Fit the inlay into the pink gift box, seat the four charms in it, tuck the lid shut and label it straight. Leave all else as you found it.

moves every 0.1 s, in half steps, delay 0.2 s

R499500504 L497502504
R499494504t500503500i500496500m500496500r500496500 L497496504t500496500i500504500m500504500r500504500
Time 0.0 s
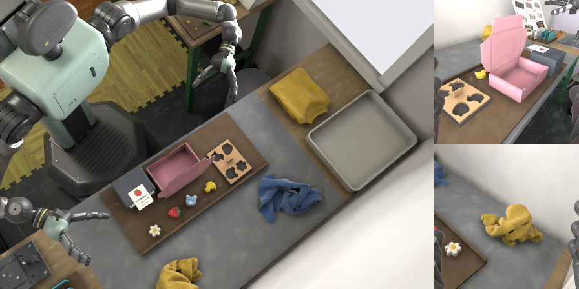C569 R439810285594517470477467409126t500425645i523574647m500574647r477574647e329856326 L530820419474512404404501527126t500576645i523426647m500426647r477426647e485835527

R497484504t500507500i500493500m500493500r500493500 L499486504t500492500i500508500m500508500r500508500
R497474504t500510500i500491500m500491500r500491500 L499476504t500490500i500510500m500510500r500510500
R499468504t500510500i500490500m500490500r500490500 L497472506t500490500i500510500m500510500r500510500
R499472504t500509500i500490500m500490500r500490500 L497478506t500491500i500510500m500510500r500510500
Rt500507499i500489499m500489499r500489499 Lt500492500i500510500m500510500r500510500
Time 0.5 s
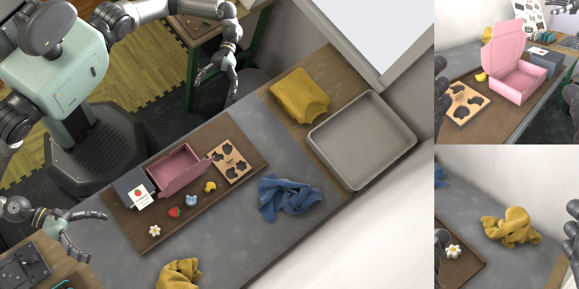C569 R439807285594517470477467409114t500433646i523565647m500565647r477565647e329853323 L530816419474512404404501527114t500567645i523436647m500436647r477436647e486835527

Rt500506499i500489499m500489499r500489499 L499500504t500494500i500511500m500511500r500511500
Rt500506500i500489500m500489500r500489500 Lt500494500i500511500m500511500r500511500
Rt500507499i500490500m500490500r500490500 Lt500493500i500511500m500511500r500511500
Rt500508499i500489500m500489500r500489500 L497502504t500492499i500511500m500511500r500511500
Rt500509500i500489500m500489500r500489500 Lt500491499i500511500m500511500r500511500
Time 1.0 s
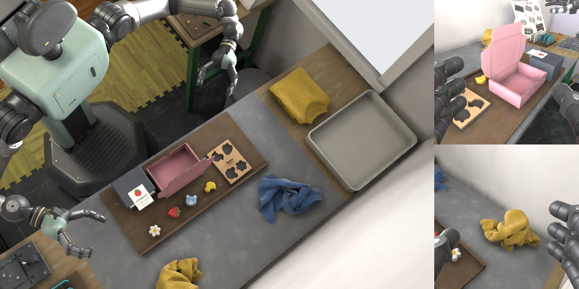C569 R439804285594517470477467409088t500443645i523548646m500548646r477548646e329850320 L530814419474512404404501527087t500557646i523452647m500452647r477452647e487834526

R497498508t500510500i500488500m500488500r500488500 L497504508t500491500i500512500m500512500r500512500
Rt500510500i500488500m500488500r500488500 Lt500490500i500512500m500512500r500512500
Rt500510500i500488500m500488500r500488500 Lt500490500i500512500m500512500r500512500
Rt500510500i500490500m500490500r500490500 Lt500490500i500505500m500505500r500505500
Rt500510500i500495500m500495500r500495500 L497502504t500490500i500505500m500505500r500505500
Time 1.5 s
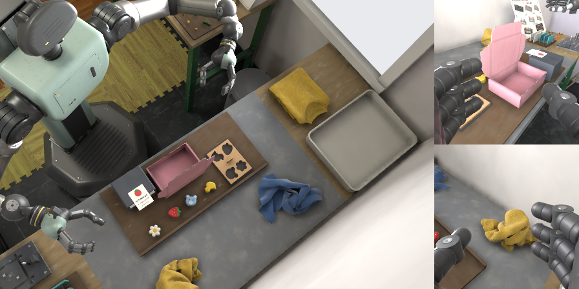C569 R438804286594517470477467409058t500455645i523531647m500531647r477531647e329850320 L530814420474512404404501527058t500545645i523469647m500469647r477469647e486834527

Rt500511500i500497500m500497500r500497500 Lt500489500i500504500m500504500r500504500
R499494504t500512500 L497498504t500488500
R499486504t500502500e504492501 L499490504t500498499e511484494
R497478504t500507498i500495499m500495499r500495499e506482503 L499480506t500492498i500505499m500505499r500505499e511472494
R497468504t500502500i500499500m500499500r500499500e505474505 L497472506t500497500i500501500m500501500r500501500e511464494
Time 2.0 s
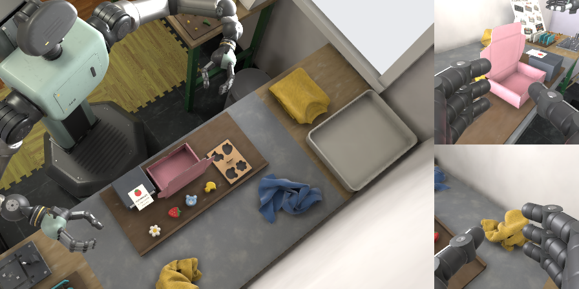C569 R439804286594517470477467409036t500470645i523524646m500524646r477524646e329850319 L530814419474512404404501527036t500530645i523476647m500476647r477476647e486834526

R497460506t500505500e504466501 L497464504t500496500e511458492
R499452504t500503500i500499500m500499500r500499500e503458496 L499454504t500497500i500501500m500501500r500501500e513454492
R499448504t500500501i500501500m500501500r500501500e503454492 L499450504t500498500i500499500m500499500r500499500e515452492
R499452504t500500501e505458497 L497456504e513454492
R497454504t500501500e504460501 L497460506e511454492
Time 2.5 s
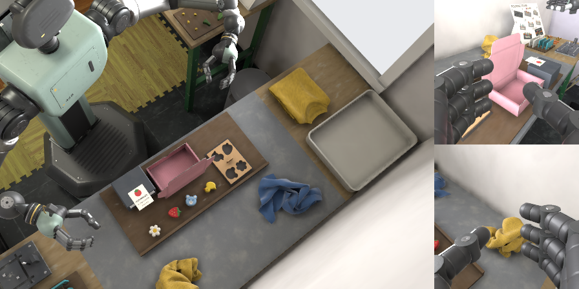C569 R439795286594517470477467409030t500474645i523522646m500522646r477522646e329841319 L530804419474512404404501527030t500526645i523478647m500478647r477478647e486825527

R497456506e504462503 L497460506e511452494
R499458506e504464501 L499460504e513454494
R499460504e506466501 L499464504e513456492
R499458504e506464501 L497464504e513458492
R497458504e504464503 L497462506e511456492
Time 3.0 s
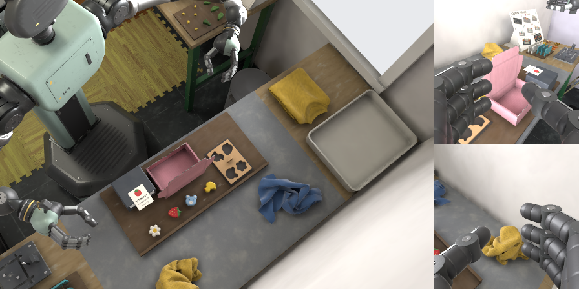C569 R439781286594517470477467409031t500475645i523523646m500523646r477523646e329828318 L530791419474512404404501527030t500525645i523477647m500477647r477477647e487813527

R497458506e504464503 L497460506e513456492
R497460506e506466503 L499462506e513456492
R499458504e506464501 L499462504e513456492
R499456504e504462499 L497460504e513454492
R499458504e504464501 L497464504e513456492
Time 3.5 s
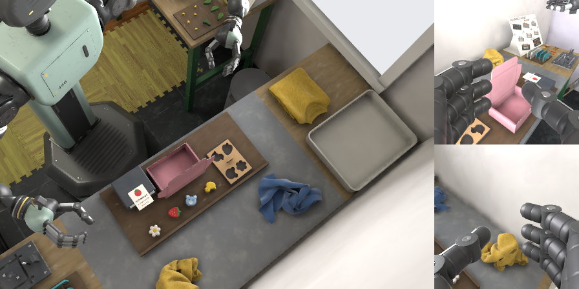C569 R438771286594517470477467409030t500475645i523523646m500523646r477523646e329817318 L530781420474512404404501527030t500525645i523477647m500477647r477477647e487802527

R497460506e504466503 L497464506e513456492
R497458506e506464503 L499462506e513456492
R499458506e506462501 L499460506e513454492
R499456504e504462501 L497460504e513454492
R497460504e504464503 L497464504e513456492
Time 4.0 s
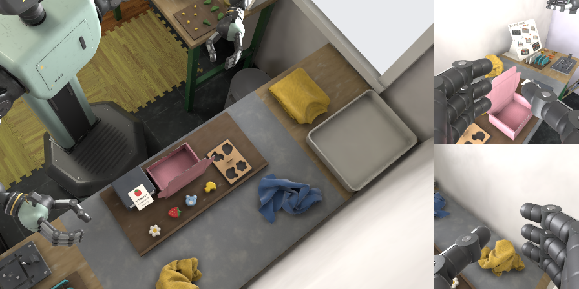C569 R438760286594517470477467409030t500475645i523523646m500523646r477523646e329806318 L530770419474512404404501527030t500525645i523477647m500477647r477477647e486791527

R497460504e506466503 L497464506e514456490
R499458506e506464501 L497462506e514454490
R499460506e506466503 L499464506e513454492
R497470506e507474509 L499474506e511458492
R497478506e507484509 L497482506e511468492
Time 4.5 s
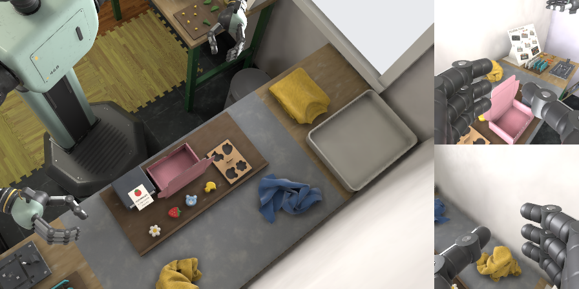C569 R439748286594517470477467409030t500475645i523523646m500523646r477523646e329795318 L530757419474512404404501527030t500525645i523477647m500477647r477477647e486780527

R499488506e505492505 L497492504
hold
hold
hold
R497496504
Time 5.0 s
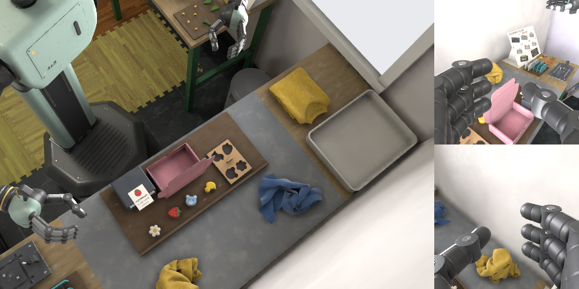C569 R439744286594517470477467409030t500475645i523523646m500523646r477523646e329790320 L530754419474512404404501527030t500525645i523477647m500477647r477477647e486774527

hold
B501504495
B503516482
B507531466
B511543452
L508506513 B513551441
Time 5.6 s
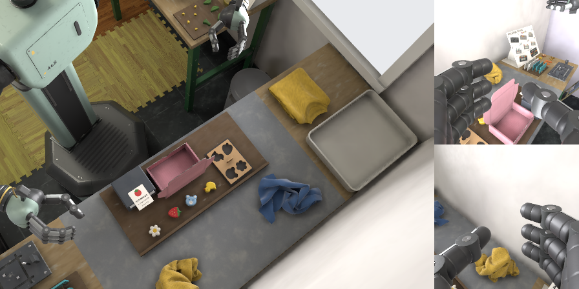C569 R436744286593517468474467409030t500475645i523523646m500523646r477523646e328790323 L530754417471512405404501529030t500525645i523477647m500477647r477477647e490774527

B512556436
B511553440
B511546447
B509534459
B506520476
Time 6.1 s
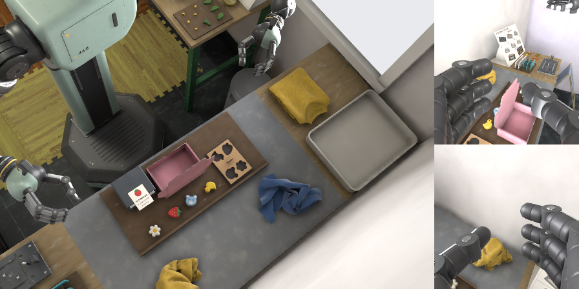C569 R431744297584518449457466417030t500475645i523523646m500523646r477523646e329791358 L551755406452512413412500548030t500525645i523477647m500477647r477477647e529775521

L494500499
R492500497 L490498499
L486496500
hold
hold
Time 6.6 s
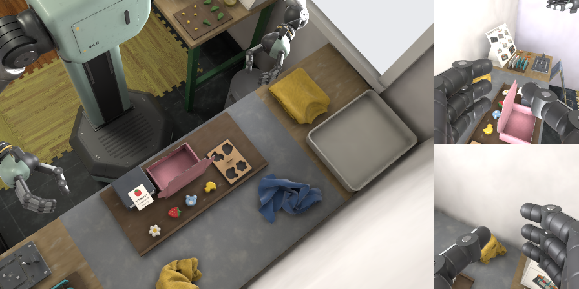C569 R426744300580517442450466420030t500475645i523523646m500523646r477523646e331792370 L554754399445512417417500555030t500525645i523477647m500477647r477477647e543775515

hold
hold
hold
hold
hold
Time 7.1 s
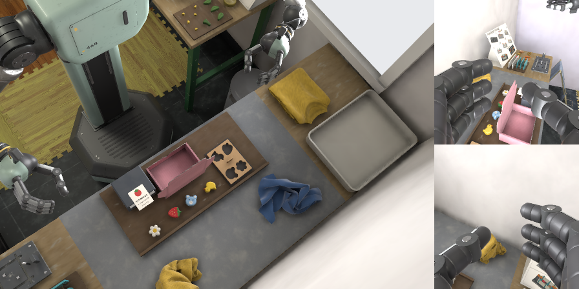C569 R425744300580517442450466420030t500475645i523523646m500523646r477523646e331792369 L553754399445512417417501555030t500525645i523477647m500477647r477477647e543775515

R495502503 L493526495505500495500t500498500i500503500m500503500r500503500
L494556485512502488500t500499500i500501500m500501500r500501500
L494582475517502480500t500495499i500503499m500503499r500503499
L492600469520502477500t500499500i500502500m500502500r500502500
R493498503 L493612467524504475500i500501500m500501500r500501500e543466452
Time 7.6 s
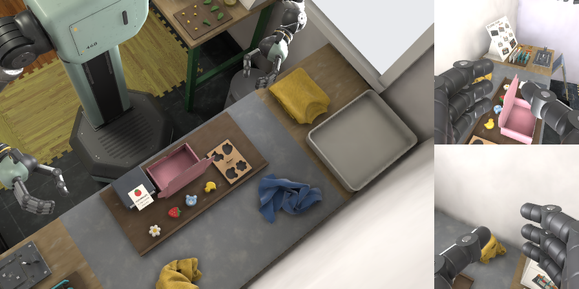C569 R425744300580517442450467420030t500475645i523523646m500523646r477523646e331792370 L553760397446518418417502556027t500524645i523479647m500479647r477479647e544773516

L495612467524504473500t500495498i500503499m500503499r500503499
L495614465524504471500t500500501i500501500m500501500r500501500
L494616461526504472500t500499500
L494614459526504472500t500496499i500503500m500503500r500503500
L492614458524506473500t500501500i500499500m500499500r500499500e522524388
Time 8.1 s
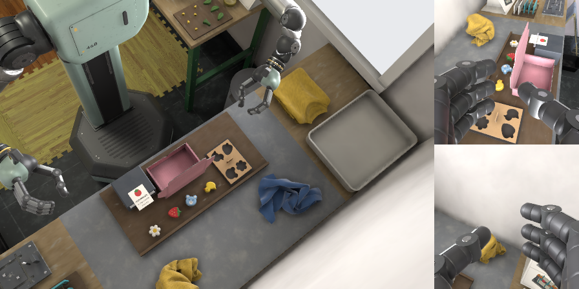C569 R425744300580517442449467420030t500475645i523523646m500523646r477523646e331792370 L553787388449544426420508560022t500521644i523481646m500481646r477481646e552766509

L490616460526506474500t500500501i500499500m500499500r500499500e519518386
L492616460526506474500e517512381
L492614460526508475500e508518374
L493612463526508477500
L492596473519506483500
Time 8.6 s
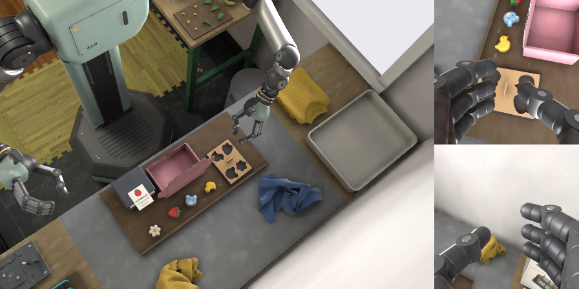C569 R425745300580517442449467420030t500475645i523523646m500523646r477523646e331792370 L552822375461574445428512568022t500520645i523481646m500481646r477481646e557769489

L494572485510502487500
L496542497505500493500
L497514504
hold
hold
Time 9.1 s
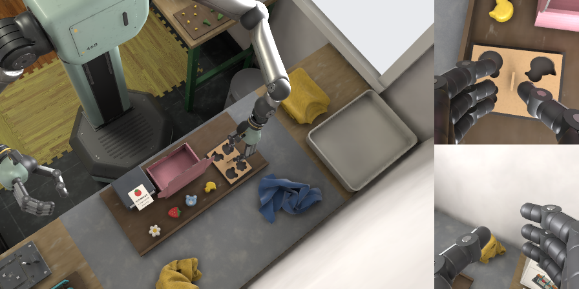C569 R425745300580517442449467420030t500475645i523523646m500523646r477523646e331792370 L552844368469586459433511573022t500520645i523481646m500481646r477481646e555774472

hold
hold
L498500502
hold
L498500502
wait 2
L493520505500502500500
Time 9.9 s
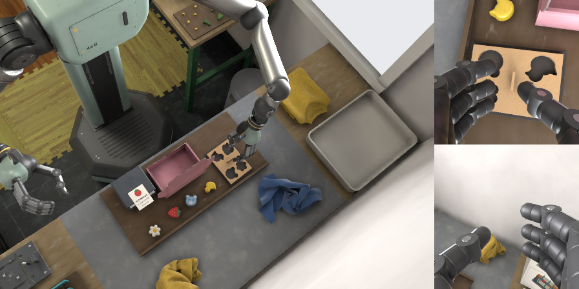C569 R425744300580517442449467420030t500475645i523523646m500523646r477523646e331792370 L552845368470586459433511573022t500520645i523481646m500481646r477481646e555774472

L489538504
L489552504
L495558505
L497550504500500500500
L495538503
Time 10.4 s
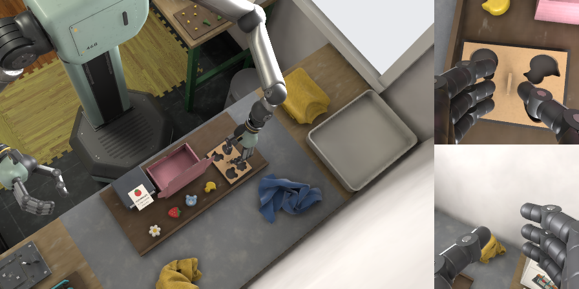C569 R425745300580517442449467420030t500475645i523523646m500523646r477523646e331792370 L550853368469586460433510574022t500520645i523481646m500481646r477481646e554777471

L497520504
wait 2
Lr500500501
Lt500498500i500501500m500501500
Lt500495500i500504500m500504500r500504500
Lt500495500r500505500
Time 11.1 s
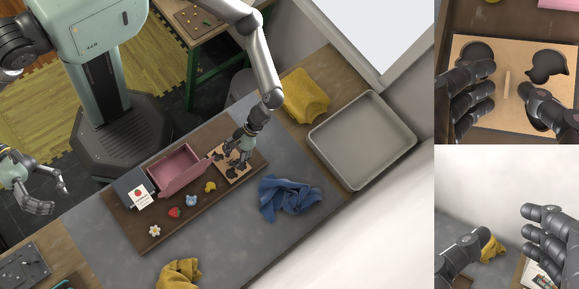C569 R425745300580517442449467420030t500475645i523523646m500523646r477523646e331792370 L550860368469586460434510574022t500520645i523481646m500481646r477481646e552780470

Lt500495500i500504500m500504500r500505500
Lt500495500i500504500m500504500r500505500
Lt500495500i500504500m500504500r500505500
Lt500495500i500504500m500504500r500506500
Lt500495500i500504500m500504500r500506500
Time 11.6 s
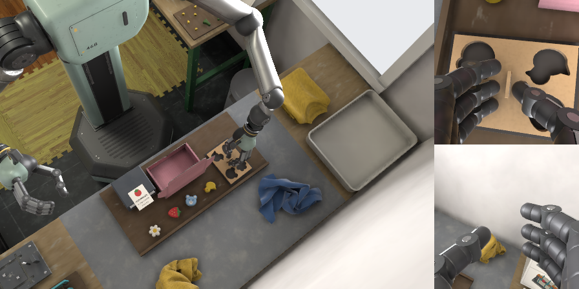C569 R425745300580517442449467420030t500475645i523523646m500523646r477523646e331792370 L550860368469586460434511574011t500514645i523485646m500485646r477485647e552780470

Lt500499500i500504500m500504500r500507499
Li500505500m500505500r500507499
Li500505500m500505500r500507499
Li500505500m500505500
Lt500494498i500500499m500501499r500502499
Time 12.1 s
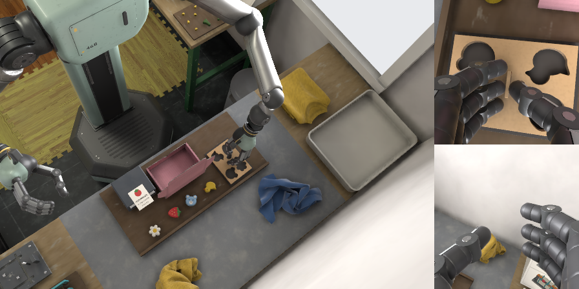C569 R425745300580517442449467420030t500475645i523523646m500523646r477523646e331792370 L550860368469586460434511574002t500512646i523492647m500492647r477492647e552780470

Lt500490496i500501498m500502498r500502498
Lt500488495i500501498m500503497r500503498
Lm500505497
L497500506t500493497
L499482510497508495500t500495498i500500501m500507498r500500501
L499462518492520487500
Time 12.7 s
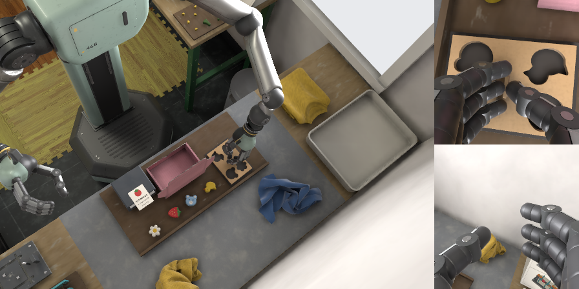C569 R425744300580517442449467420030t500475645i523523646m500523646r477523646e331792370 L550860368469586460434511574000t500508644i523496645m500491646r477495645e552780470

L503448535484544469500t500497499i500499501m500506498r500499500
L502446553478568456500t500498499i500498500m500505498
L503446559477580450500i500499500m500506498
L501450559481582449500t500496498r500501500
L498456552483584447500t500495498i500501500e516458514
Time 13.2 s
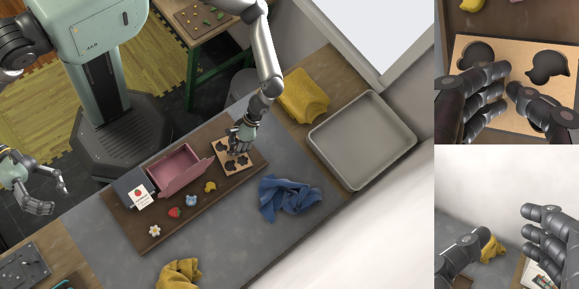C569 R425744300580517442450467420030t500475645i523523646m500523646r477523646e331792370 L551849375475588460465531589000t500508645i523495645m500491647r477495646e556773480

L493464546485586447500t500494497m500507497r500502499
L482470538487588448500t500493497i500502499
L469476532489586448500t500492497m500508497r500502499
L459478530493586448500t500493497
L451478529496588447500
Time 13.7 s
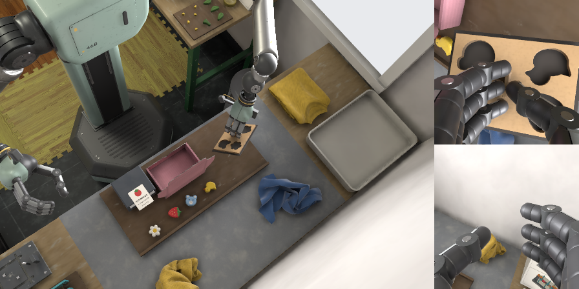C569 R425744300580517442450467420030t500475645i523523646m500523646r477523646e331792370 L549838388488591461556539574000t500508644i523495645m500491647r477496645e560760492

L448478527498588447500i500501500m500509496
L446484524501586450500
L443486516505586450500
L439490505508586449500e508518418
L434494492510586449500e512500389
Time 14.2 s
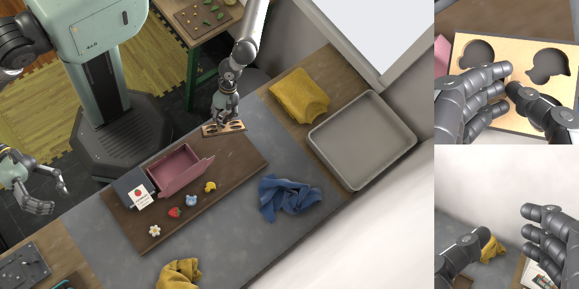C569 R425744300580517442449467420030t500475645i523523646m500523646r477523646e331792370 L537832395502593462600499502000t500508644i523497645m500491647r477498644e560757494

L430498482513588449500e513476356
L429504471515586450500e503454329
R495498505500498500500 L427508463519584450500e482436303
L429514457521584451500e455422299
L434518456523582453500e428410316
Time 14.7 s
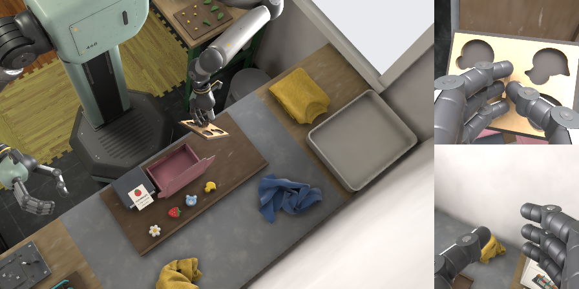C569 R425744300580517442449467420030t500475645i523523646m500523646r477523646e331792370 L521830392514592464565464434000t500508644i523497645m500491647r477498644e563753464

L442526455527580453500e403408332
L450530454529582452500e393432361
L458536453531582452500e405482403
L466538457533580454500e423510432
L475534464530566464500
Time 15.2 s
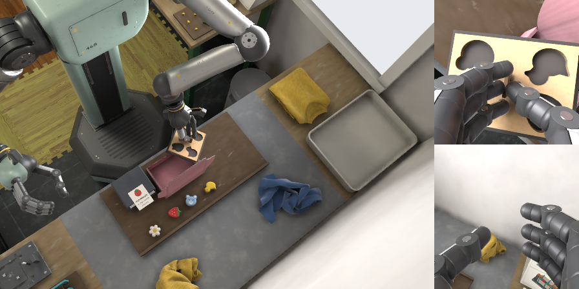C569 R425745300580518443450467420030t500475645i523523646m500523646r477523646e331792370 L505836377531589466471475408000t500508644i523497645m500491647r477498644e540730413

L484528473522550473500
L492518489513528484500
hold
Lt500497499i500499501m500508497r500499501
Lt500499499i500497501m500506497r500498501
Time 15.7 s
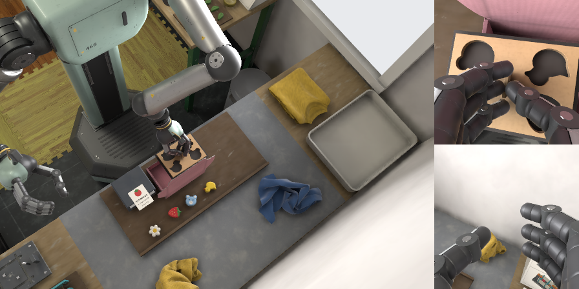C569 R425745300580518443450467420030t500475645i523523646m500523646r477523646e331791370 L500844367540586467424510435000t500508644i523497645m500491647r477498644e523733399

L495500503
L491504491502500498500t500498499
L485506476t500497499m500505498
L483506467503500496500
L483506465505502497500
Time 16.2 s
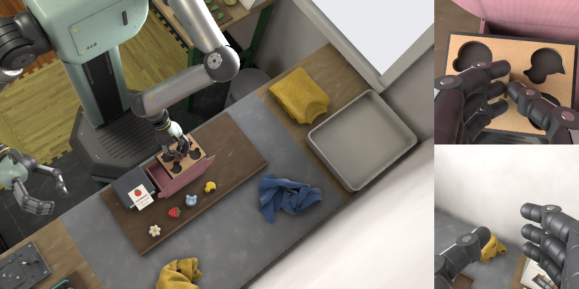C569 R425745300580518443450466420030t500475645i523523646m500523646r477523646e331791370 L500844366540586468424511436000t500510645i523494646m500492646r477496645e522733399

R497496506 L482508469505502497500
L487506476503500496500
L492504487
hold
L497500506
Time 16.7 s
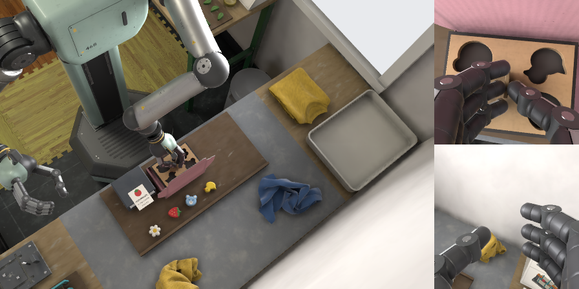C569 R425745300580518443450467420030t500475645i523523646m500523646r477523646e331791370 L496846356543586470424516437000t500510645i523494646m500491646r477496645e515735395

hold
hold
L497500508495500505500
L495498509490498511500
L497498508493498509500
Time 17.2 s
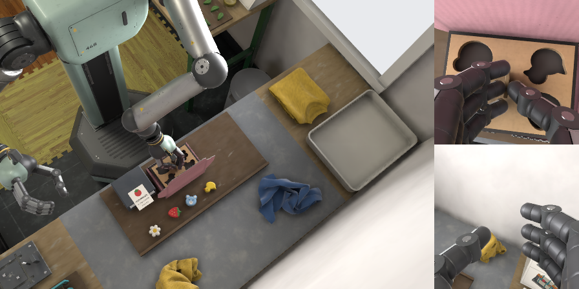C569 R425744300580518443450466420030t500475645i523523646m500523646r477523646e331791370 L495846355543585470424516437000t500510645i523494646m500491646r477496645e514735395

hold
hold
L497500506
hold
L499504506
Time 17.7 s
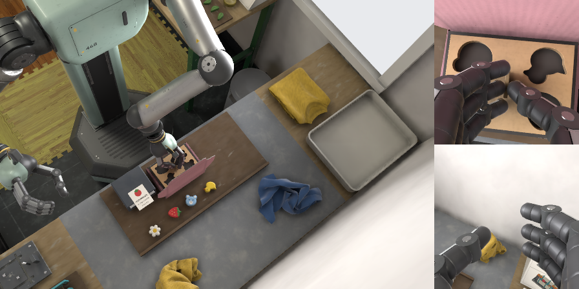C569 R425744300580518443450466420030t500475645i523523646m500523646r477523646e331791370 L495845356538586467424509436000t500510645i523494646m500491646r477496645e518734397

L499508506500502500500
L499512506
L499514506
L497514506
L497516506
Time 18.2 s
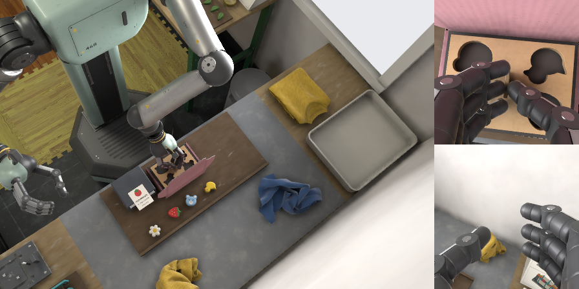C569 R425744300580518443450467420030t500475645i523523646m500523646r477523646e331791370 L495847356538586466423509437000t500510645i523494646m500491646r477496645e518735397

L497520506
L499526506
L499530504
L499532506
L499530506
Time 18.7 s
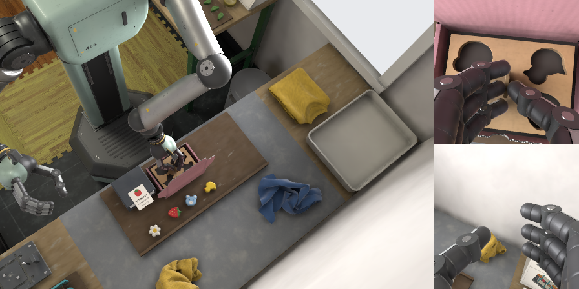C569 R425744300580518443450467420030t500475645i523523646m500523646r477523646e331791370 L495852356538586466423509437000t500510645i523494646m500491646r477496645e518739397

L499528506e511532510
L497518506
L499506506
Lt500496499i500501500m500506498
Lr500501500
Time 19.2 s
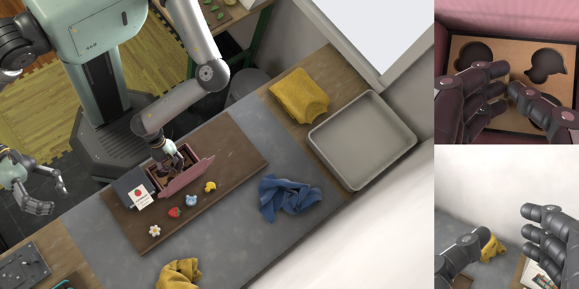C569 R425745300580518443450467420030t500475645i523523646m500523646r477523646e331791369 L495859356538586466423509437000t500509645i523494646m500491646r477496645e518746398

Lm500505498
Lt500499499m500502499
Lt500501500i500499500m500500499r500499500
Li500498500m500499500
Lt500501500r500498500
Lt500502500i500498500m500499500r500498500
Lt500504500i500496500m500497500r500496500
Lt500507500i500493501m500493500r500490501
Li500493501m500494500r500487501
Lm500497500r500491501
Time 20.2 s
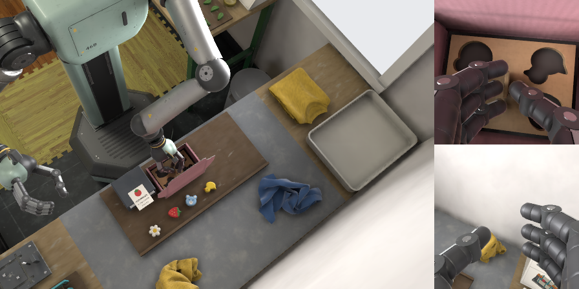C569 R425745300580518443450467420030t500475645i523523646m500523646r477523646e331791369 L495859356538586466423509437005t500512645i523492646m500489646r477494645e518746398

Li500497500r500495501
Li500498500r500499501
Lr500500501
hold
L499498506
L497482506
L497462510
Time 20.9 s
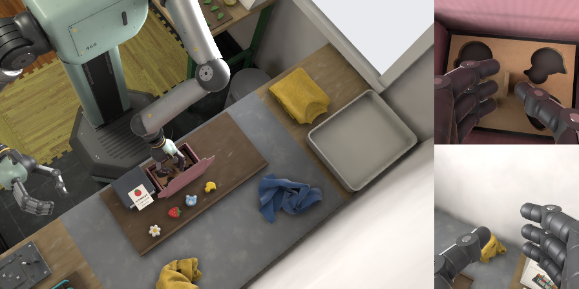C569 R425744300580518443450467420030t500475645i523523646m500523646r477523646e331791369 L495859356538586466423509437016t500518645i523484646m500484646r477484647e518746398

L494446515
L489444517
L490464513
L495486507
hold
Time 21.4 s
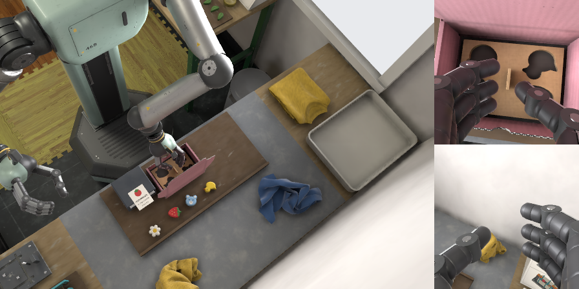C569 R425744300580518443450467420030t500475645i523523646m500523646r477523646e331791369 L494848358538586466423509437016t500518645i523484647m500484646r477483647e519739398

hold
hold
hold
L497502508
L497502510
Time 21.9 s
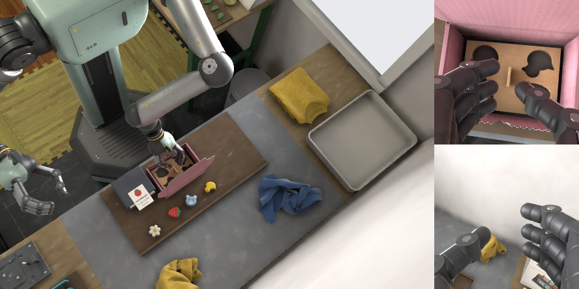C569 R425744300580518443450467420030t500475645i523523646m500523646r477523646e331791369 L493847358538586466423509437016t500518645i523484647m500484646r477483647e519737397

hold
hold
hold
Rt500497500i500504500m500504500r500504500 L507482509498500500500
Rt500493500i500508500m500508500r500508500 L518462515496504499500
Rt500492500i500509500m500509500r500509500 L542452528492510499500
